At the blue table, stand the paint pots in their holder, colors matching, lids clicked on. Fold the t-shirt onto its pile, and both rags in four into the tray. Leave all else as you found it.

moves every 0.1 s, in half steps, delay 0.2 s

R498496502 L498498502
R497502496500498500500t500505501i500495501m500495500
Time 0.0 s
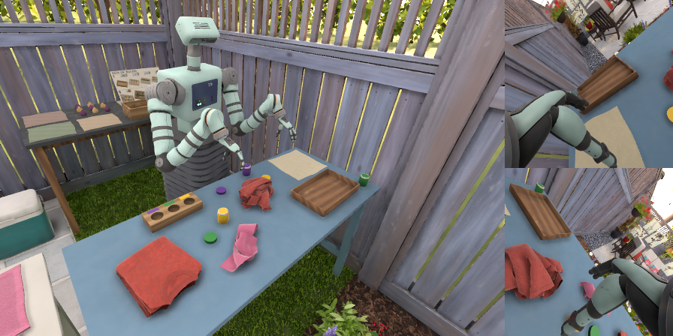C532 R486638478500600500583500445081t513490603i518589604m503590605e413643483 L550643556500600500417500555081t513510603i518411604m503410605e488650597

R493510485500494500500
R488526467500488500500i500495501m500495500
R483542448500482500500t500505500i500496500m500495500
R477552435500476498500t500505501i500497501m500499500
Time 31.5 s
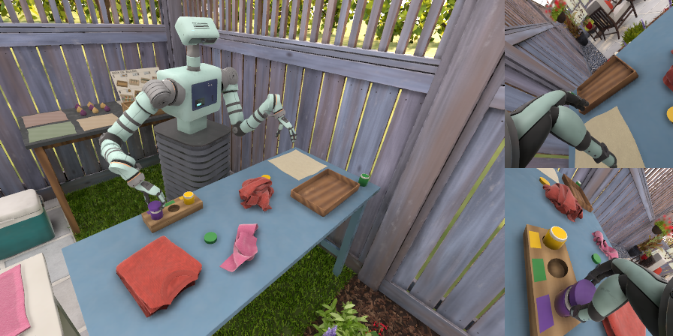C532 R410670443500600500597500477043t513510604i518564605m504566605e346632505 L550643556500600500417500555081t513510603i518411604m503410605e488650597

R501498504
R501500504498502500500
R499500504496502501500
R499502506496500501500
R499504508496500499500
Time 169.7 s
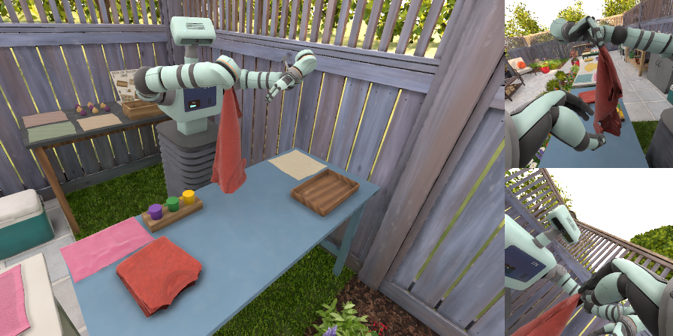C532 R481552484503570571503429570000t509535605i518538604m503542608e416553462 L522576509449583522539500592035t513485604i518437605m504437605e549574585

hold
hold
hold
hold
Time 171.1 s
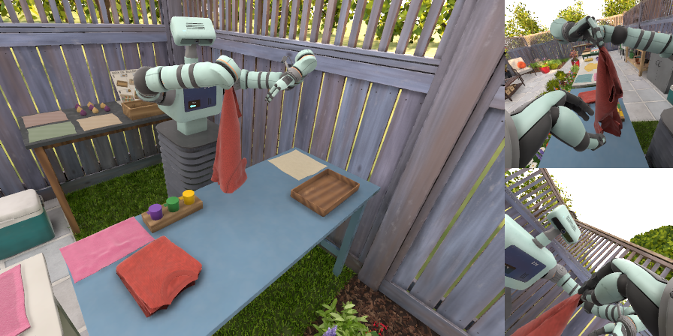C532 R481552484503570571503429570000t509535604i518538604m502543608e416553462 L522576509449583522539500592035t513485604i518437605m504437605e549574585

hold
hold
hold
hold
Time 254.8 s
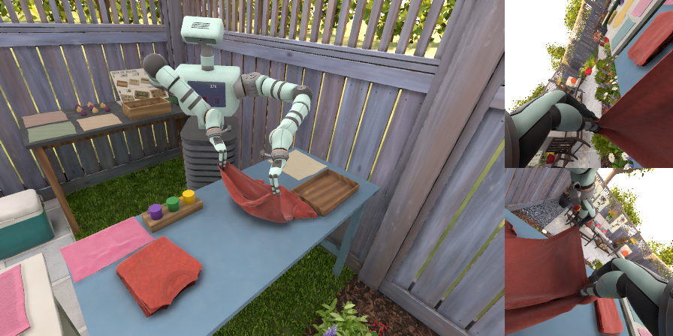C532 R474637470506599484535483408000t514542604i518547607m503537604e407550509 L527637426517593467532526591000t512463605i518457606m504459606e558578525

R486512486e493512495 L486512488
R491504497e500506498 L491502497
R496498503 L496498503
hold
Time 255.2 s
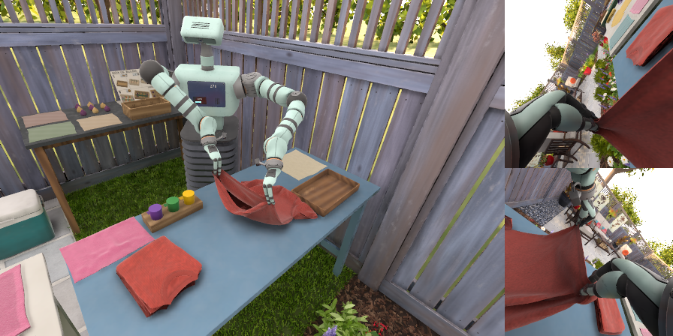C532 R470643464506599484535483408000t514542604i518547607m503537604e404555507 L523643421517593467532526591000t512463605i518457606m504459606e552582520

hold
hold
hold
hold
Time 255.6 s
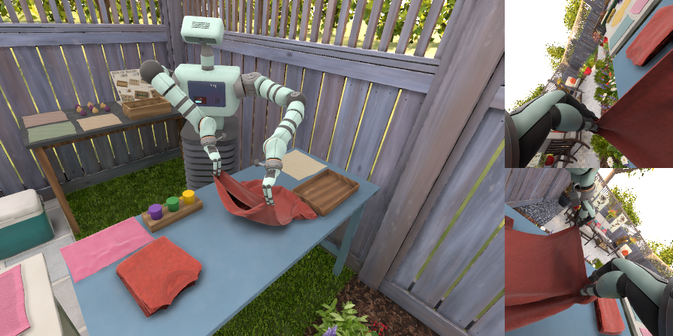C532 R470643465506598484535483408000t514542604i518547607m503537604e404555507 L523643421517593467532526591000t512463605i518457606m504459606e551582520

R499496504 B501499501
R499496506500502500500 L497496505500502500500 B502497503
R499498506 L495496505 B503496504
R497498509500502498500 L495496505500502500500 B504495505
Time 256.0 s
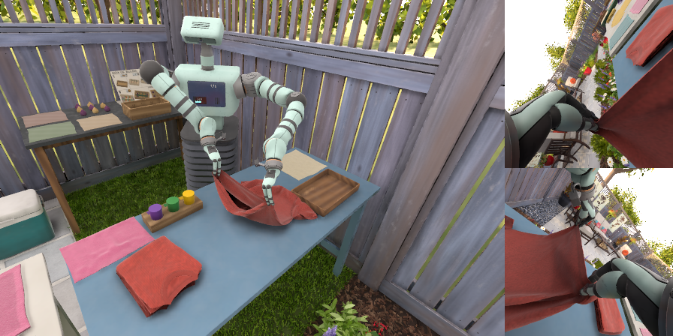C532 R470643464506598484535483408000t514542604i518547607m503537604e404555507 L523643421517593467532526591000t512463605i518457606m504459606e551582520

R497498509 L495496505 B505494505
R500496510500504500500 L495496505500504500500 B505493506
R500496512 L495496507 B506492508
R500496514500504500500 L495496509498504500500 B506491509
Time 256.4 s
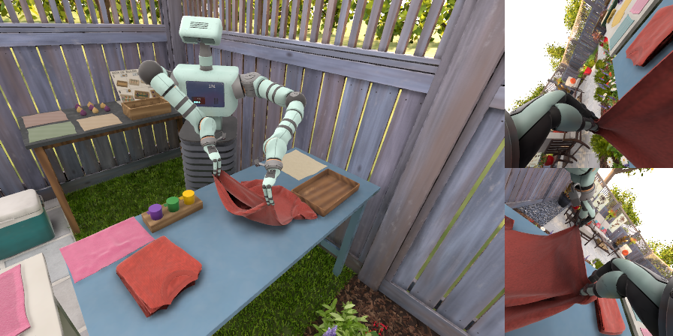C532 R470643464506598484535482408000t514542604i518547607m503537604e403555505 L522643421517593467532526591000t512463605i518457606m504459606e551582520

R500498514500504500500 L493496507500504500500 B507491509
R500498514500504500500 L493496507500504498500 B508490510
R500496514500504500500 L493496507500504500500 B509489511
R501498516500504500500 L493498507500506500500 B509488511
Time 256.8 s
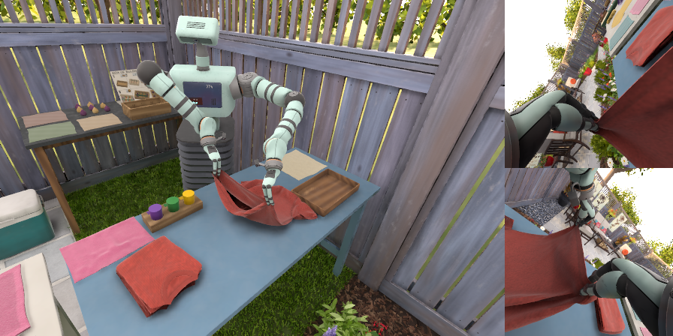C532 R470643465506598484534483408000t514542604i518547607m503537604e403554501 L522643421517593467532526591000t512463605i518457606m504459606e549582520

R501498516500504500500 L493496509 B509488511
R501496518500506500500 L493496509500504500500 B509488512
R501496518500506500500 L493496509500506500500 B510488513
R501496518500504500500 L493496509500506500500 B510487513
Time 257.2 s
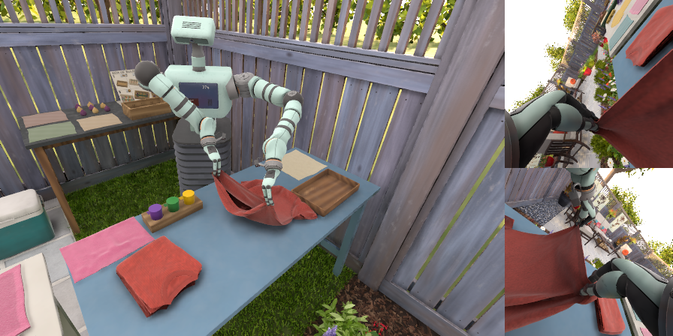C532 R470643464506599484535483408000t514542604i518547607m503537604e403554497 L522643421517593467532526591000t512463605i518457606m504459606e548582521

R501496518500504500500 L493496509500506500500 B510487513
R501498516500506500500 L491496510500506500500 B510487513
R501498516500506500500 L491496510500506500500 B510487513
R501496518500506500500 L493498509500504500500 B510487512
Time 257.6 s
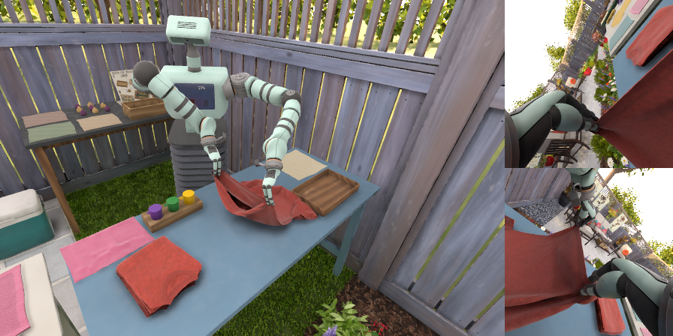C532 R470643465506599484535483408000t514542604i518547607m503537604e404553492 L523643421517593467533526591000t512463605i518457606m504459606e546581521

R501496518 L495496509500504500500 B510487512
R501496518500504500500 L495496509500506500500 B509487512
R501496516500506500500 L493496507 B509488512
R501496516 L491496510500504500500 B509489511
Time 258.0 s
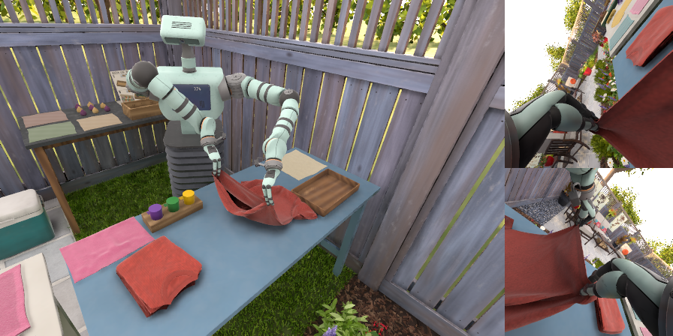C532 R470643464506599484535483408000t514542604i518547607m503537604e404553487 L522643421517593467532526591000t512463605i518457606m504459606e543580521

R500498514498504500500e514498510 L493498509500504500500 B508490510
R500498514500504500500e514498510 L495498507500504500500 B508490510
R500496514500504500500 L495496507500504500500 B507490509
R500496510500504500500 L493494505500504500500 B506491508
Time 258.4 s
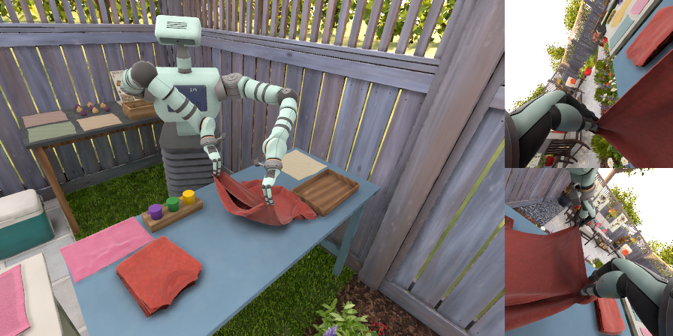C532 R469643464506598484535483408000t514542604i518547607m503537604e406552484 L522643421517593467532526591000t512463605i518457606m504459606e542580522

R498498511 L493496507 B506493507
R500496510500502498500 L495496507500502500500 B505494507
R501498508500502500500 L497498505500504500500 B504495506
R499498506500502500500 L497496505 B503496504
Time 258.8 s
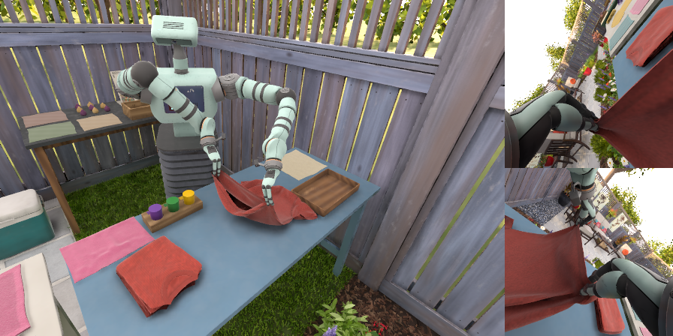C532 R469643464506599484535483408000t514542604i518547607m503537604e407552481 L522643421517593467532526591000t512463605i518457606m504459606e540579521

R497496507 B503497503
L495496505 B502497502
hold
hold
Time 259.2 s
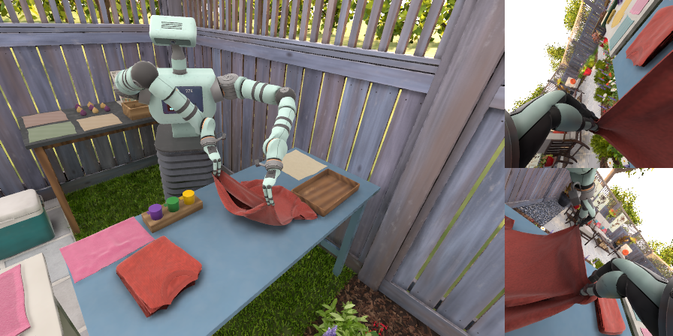C532 R470643464506599484535483408000t514542604i518547607m503537604e407552480 L523643421517593467532526591000t512463605i518457606m504459606e539578521

hold
hold
hold
R498498500500502500500
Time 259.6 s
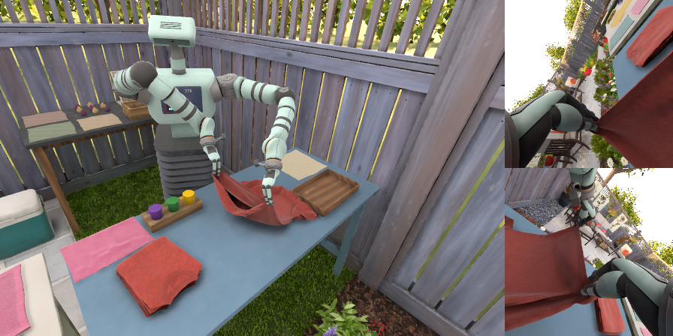C532 R469643464506599484535483408000t514542604i518547607m503537604e407552480 L522643421517593467532526591000t512463605i518457606m504459606e539578521

hold
R496496503
hold
hold
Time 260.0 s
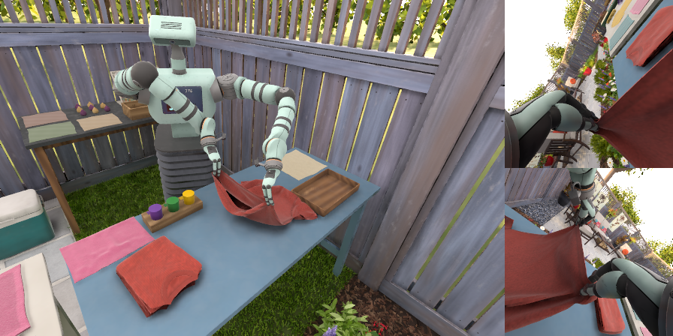C532 R470643464506599484534483408000t514542604i518547607m503537604e407552480 L522643421517593467532526591000t512463605i518457606m504459606e539578521

hold
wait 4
R493502497 L491502497
R488510490e486524480 L486508490
R479520481e472538464 L479520481
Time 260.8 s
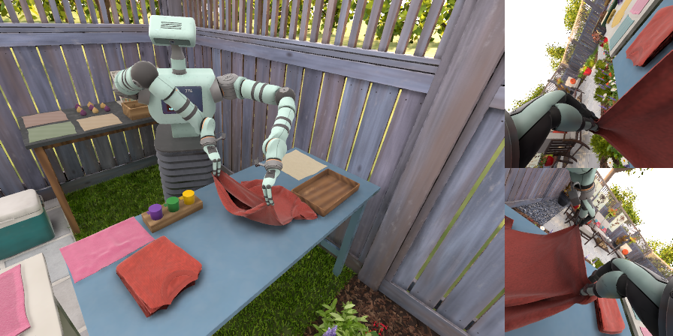C532 R469643464506599484534483408000t514542604i518547607m503537604e407552480 L522643421517593467532526591000t512463605i518457606m504459606e539578521

R471530472 L471530472
R468534467e463552462 L468534467
R468538467e463556464 L466538467
R468538467e474542476 L466536467
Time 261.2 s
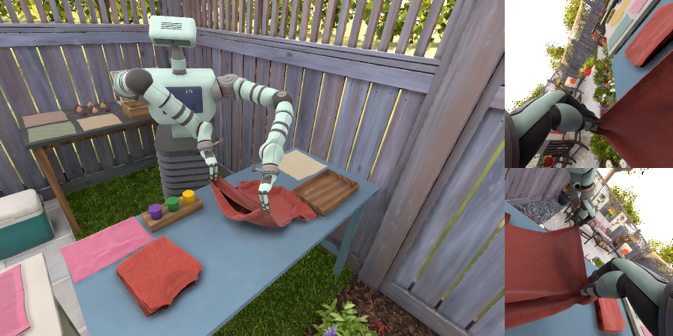C532 R466648460506599484534483408000t514542604i518547607m503537604e402557474 L518648416517593467532526591000t512463605i518457606m504459606e535583517

R468538469 L468538469
R468538467 L468538469498502498500
R468540467 L468540469
R468540467 L468540469
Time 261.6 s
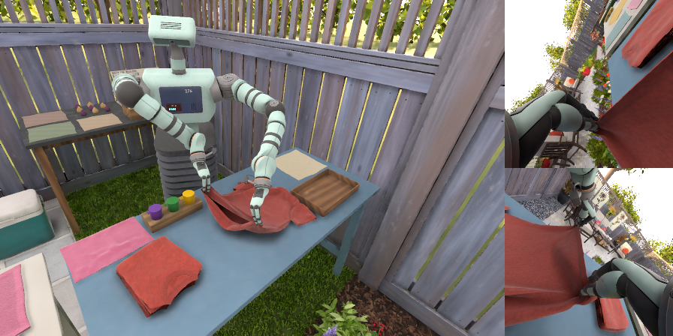C532 R459657452506599484534483408000t514542604i518547607m503537604e395567468 L512657408517593467532526591000t512463605i518457606m504459606e527590509

R470538468 L469538471500500500500
R476532476e471544487 L474530478
R481522483e472538489 L480526487500498500500e425500462
R483518485 L486520490500498498500e415500464
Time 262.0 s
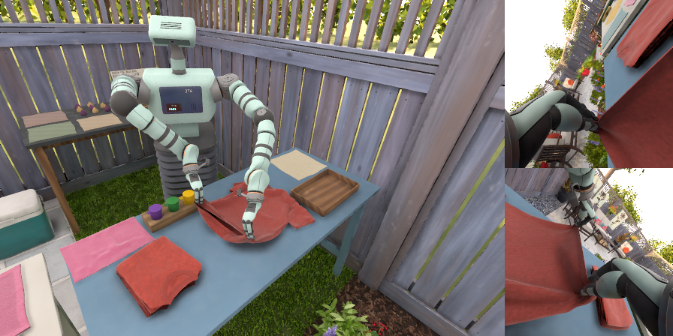C532 R453666445506599484534483408000t514542604i518547607m503537604e390574465 L505667401517593467533526591000t512463605i518457606m504459606e514596500

R486516486 L487506486e421514475
R491510493 L489500494e453516488
L494498503e483508497
L499496506e496504499
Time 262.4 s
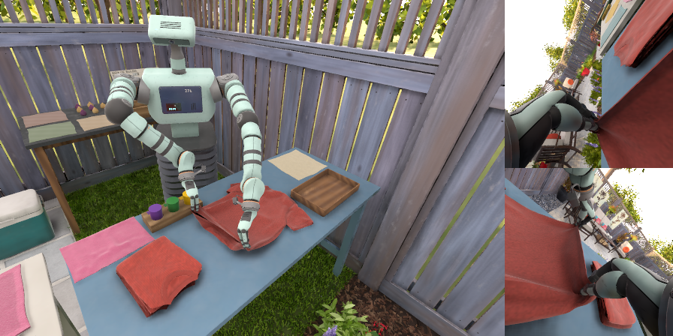C532 R449672441506599484534483408000t514542604i518547607m503537604e386580463 L502672397517593467533526591000t512463605i518457606m504459606e498597493

Le498504500
hold
hold
hold
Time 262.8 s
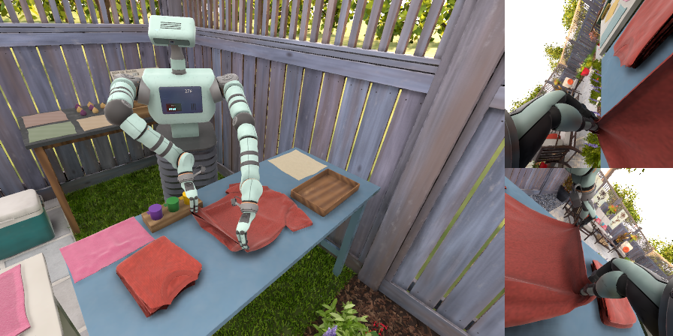C532 R449672440506599484534483408000t514542604i518547607m503537604e385581463 L502672396517593467533526591000t512463605i518457606m504459606e496598493

hold
R491508493 L492504499498502500500
R485518484 L489510496e468568514
R483522483 L490506500500500500500e474558515
R486516486
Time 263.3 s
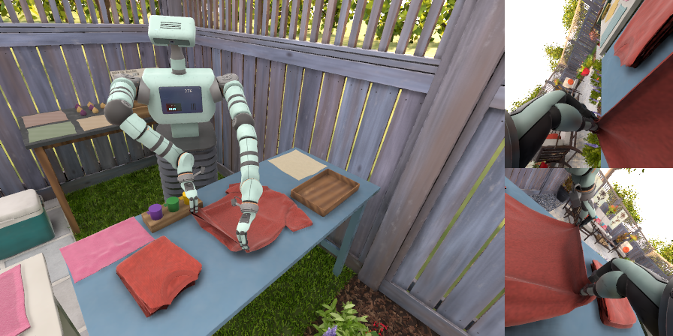C532 R449673440506599484534483408000t514542604i518547607m503537604e385581463 L501673395517593466533527591000t512463605i518457606m504459606e494601493

R491506495
hold
hold
hold
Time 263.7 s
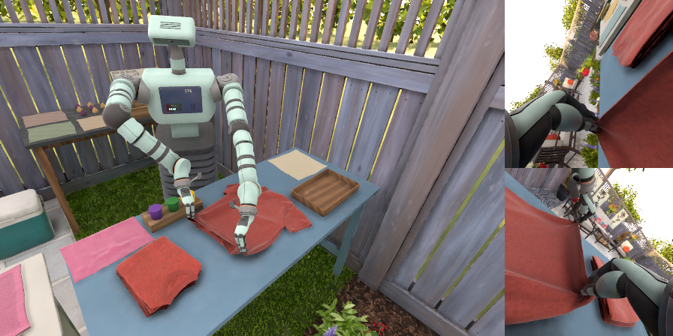C532 R446677436506599484534483408000t514542604i518547607m503537604e383584463 L500674394517593467533526591000t512463605i518457606m504459606e491608495

hold
hold
R498494502 Le509486494
L499492508e521472490
Re501502496 Le531470489
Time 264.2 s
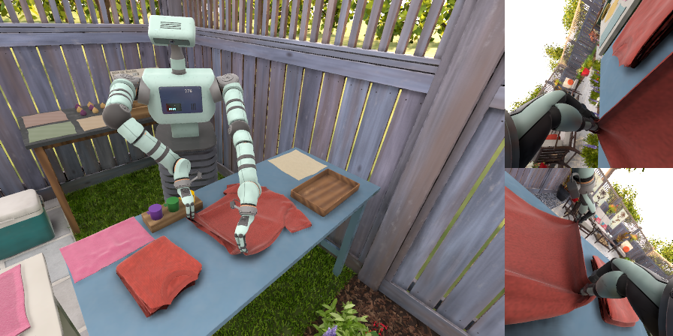C532 R446677437506599484534483408000t514542604i518547607m503537604e383584463 L500674394517593467533527591000t512463605i518457606m504459606e491608495

R500496500e501504494 Le537476492
Re498506490 L497494507e539484493
Re496506489 Le542488495
R498494502e496506489 L497492507e542494497
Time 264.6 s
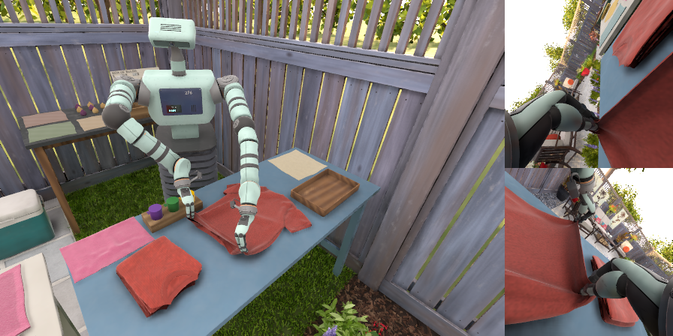C532 R446677437506599484534483408000t514542604i518547607m503537604e383585462 L501674395517593467533527591000t512463605i518457606m504459606e497602493

Re496506487 Le540496497
Re496508487 Le538500496
R498494502498500500500e496510487 L499494504e534502494
Re494508487 Le530502495
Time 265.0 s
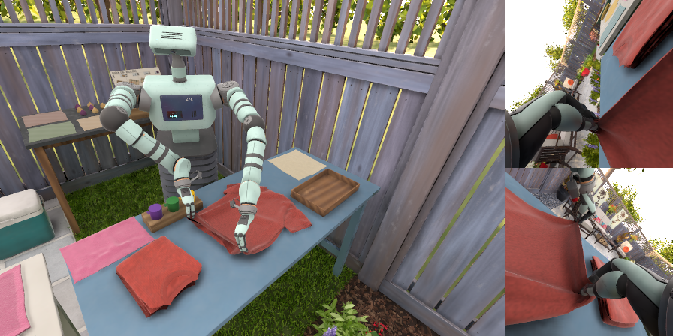C532 R446677437506599484534483408000t514542604i518547607m503537604e382586459 L500674395518593466533527591000t512463605i518457606m504459606e507600493

Re494510487 Le525504494
Re494510487 Le521504494
Re494512487 Le519504493
Re494512487 Le517504493
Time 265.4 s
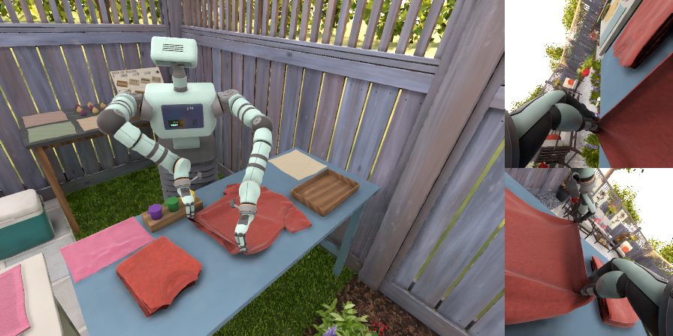C532 R446677437506598483534482408000t514542604i518547607m503537604e380588456 L501674395517593466533527591000t512463605i518457606m504459606e515601492

Re494512487 Le515506493
Re494512489 Le513506494
Re494514489 L499498504e511508494
R498498502e494514491 Le509508494
